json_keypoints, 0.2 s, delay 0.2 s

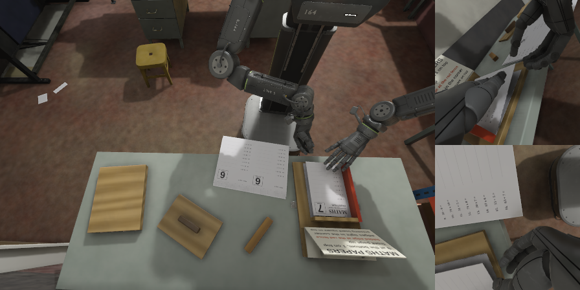R 455 33 774, 77 56 -31, -25 -18 -95, 14, tips 13 26 104, 18 53 105, 3 53 105, -10 53 102, -23 55 92. L 439 145 746, 13 -9 -99, -79 59 -16, 25, tips 47 -87 63, 22 -121 81, 4 -127 88, -15 -122 82, -33 -103 71. Base. Camera 795 -216 1484, -40 -11 -91, -18 98 -4
{"right": {"points": [362.9, -33.6, 811.4, 459.7, 36.4, 790.9, 451.1, 30.2, 758.1], "thumb": [12.7, 25.9, 104.4], "index": [17.9, 52.9, 105.3], "middle": [3.3, 52.9, 105.3], "ring": [-10.4, 53.2, 102.1], "little": [-23.3, 55.3, 92.2]}, "left": {"points": [423.5, 156.0, 864.0, 421.6, 157.9, 742.0, 456.9, 131.6, 749.2], "thumb": [46.6, -86.8, 62.9], "index": [22.4, -121.2, 80.9], "middle": [4.0, -126.8, 88.5], "ring": [-14.8, -121.6, 81.7], "little": [-33.1, -103.1, 71.1]}, "base": [0.0, 0.0, 0.000]}

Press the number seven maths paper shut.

{"right": {"points": [362.2, -33.6, 811.5, 459.1, 36.4, 791.1, 450.5, 30.1, 757.9], "thumb": [12.6, 26.6, 104.5], "index": [17.9, 53.6, 105.4], "middle": [3.3, 53.6, 105.1], "little": [-23.3, 55.4, 92.1]}, "left": {"points": [383.2, 150.0, 836.0, 380.7, 151.8, 714.0, 416.1, 125.3, 721.1], "thumb": [47.2, -86.5, 63.1], "index": [22.3, -121.0, 81.6], "middle": [4.1, -129.2, 85.0], "ring": [-15.2, -121.3, 82.1], "little": [-33.0, -102.7, 71.5]}, "base": [0.0, 0.1, 0.000]}
